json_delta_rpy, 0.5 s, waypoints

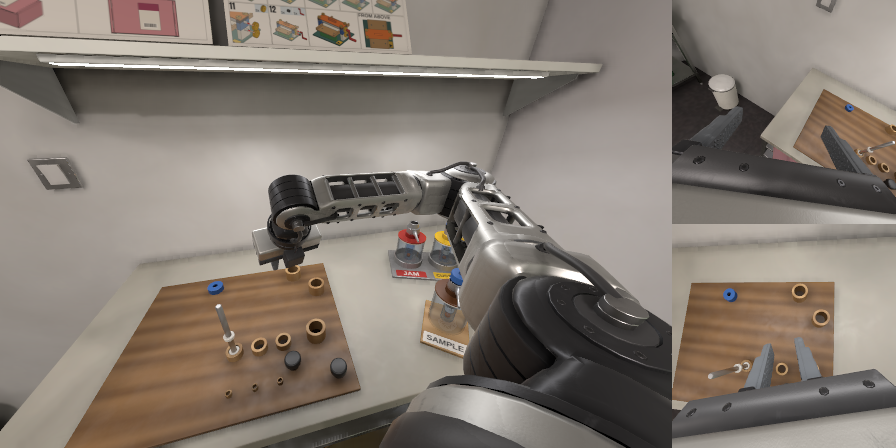R 442 -277 1069, 50 -18 -85, -33 -94 0, 30. L 450 247 1168, 82 -17 -54, -20 -98 1, 110. Base. Head -48 29. Camera 101 -67 1369, 59 -65 -48, -74 -67 0

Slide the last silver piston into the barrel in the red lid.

{"right": {"position": {"x": 30.6, "y": 138.1, "z": -17.5}, "rotation": {"roll": 0.4, "pitch": 0.0, "yaw": -0.4}}, "left": {"position": {"x": 0.1, "y": 0.0, "z": 0.1}, "rotation": {"roll": 0.0, "pitch": 0.0, "yaw": -0.1}}, "base": {"forward": 0.1, "left": -0.1, "turn_left": 0.0}}
